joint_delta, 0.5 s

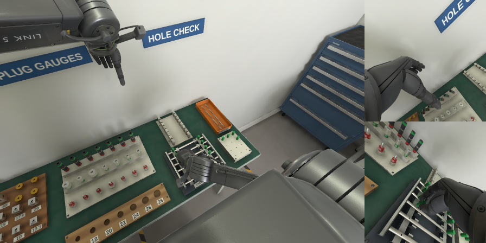R joints -11 37 -35 122 -9 -64 50, 367 -176 898, 4 -3 -100, 100 2 4, 5, tips 11 30 105, 18 48 105, 3 47 106, -8 34 55, -18 33 50. L joints 120 5 -110 84 -95 69 -99, 562 -64 1278, 0 0 -100, -100 0 0, 81, tips 13 10 103, 18 -89 104, 3 -90 105, -11 -90 102, -24 -88 86. Torso joints 893. Base. Head -29 52. Camera 119 -37 1556, 54 -30 -79, -48 -88 0

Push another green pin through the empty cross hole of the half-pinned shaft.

R495497500481494525506495t502507498i499494498m500499500r500500500l500500500 L500500500499500500499500 B500500500
